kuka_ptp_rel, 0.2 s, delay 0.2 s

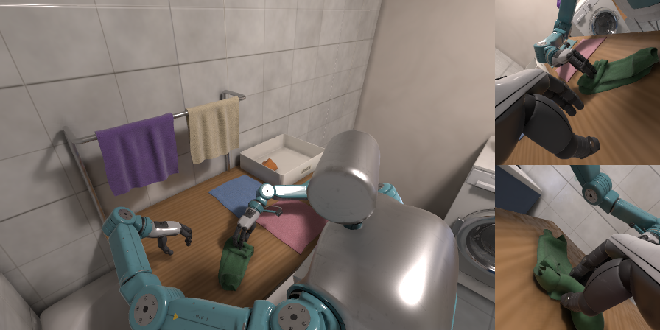R joints 64 35 -60 97 110 -53 -58, 479 -7 25, -3 47 -88, -8 88 48, 12, tips 14 29 125, 22 55 127, 4 57 127. L joints 87 28 -52 53 109 -101 -82, 588 183 97, -6 -19 -98, 31 93 -20, 46, tips 15 -16 124, 21 -77 125, 4 -77 125. Torso joints 185. Base. Camera 30 456 762, 57 -64 -51, -75 -66 -1

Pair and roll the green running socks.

R: PTP_REL {A1 4.50, A2 0.61, A3 -3.10, A4 1.32, A5 -2.66, A6 -1.11, A7 5.38}
R: GRIP(0.0)
L: PTP_REL {A1 -0.10, A2 -0.02, A3 -0.03, A4 -0.02, A5 -0.03, A6 0.06, A7 -0.07}
L: GRIP(46.6)
SET_torso({t1 0.8})
